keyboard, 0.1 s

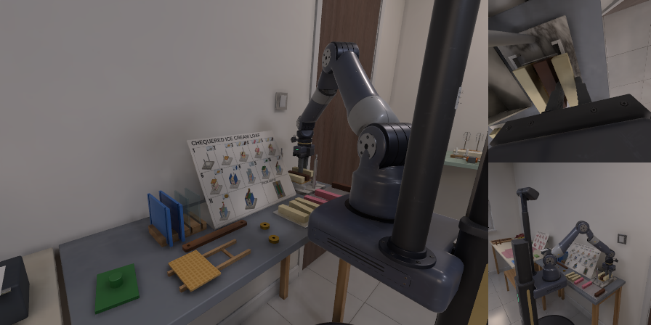R 284 314 1068, 0 100 -1, 75 0 66, 24. Base. Camera 385, 0 25 97, 100 0 0

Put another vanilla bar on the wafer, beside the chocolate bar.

> a4 f2 s3 x2
